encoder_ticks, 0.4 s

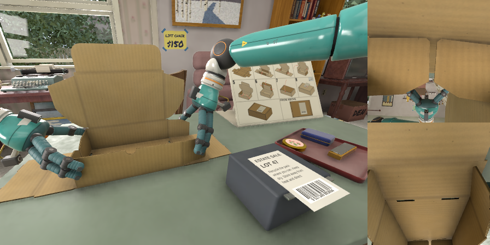R joints 80 50 -63 72 -80 71 28, 573 -139 41, -5 41 -91, -100 -8 2, 126, tips 0 -90 137, 12 71 146, -12 84 141. L joints 72 57 -68 73 -38 50 1, 557 116 48, 4 -84 -54, 100 5 -1, 126, tips 0 83 139, 12 -77 143, -12 -81 140. Torso joints 437. Base. Camera 193 -24 250, 89 -24 -39, -26 -97 0
2963,2618,1330,2866,1136,2852,2367,126,0,-90,137,12,71,146,-12,84,141,2864,2697,1271,2883,1621,2622,2062,126,0,83,139,12,-77,143,-12,-81,140,437,0,0,2048

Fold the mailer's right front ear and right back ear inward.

2966,2616,1329,2866,1136,2852,2371,86,0,-51,150,12,44,153,-12,48,152,2860,2696,1271,2881,1619,2620,2056,126,0,62,146,12,-39,151,-12,-77,142,436,0,0,2048
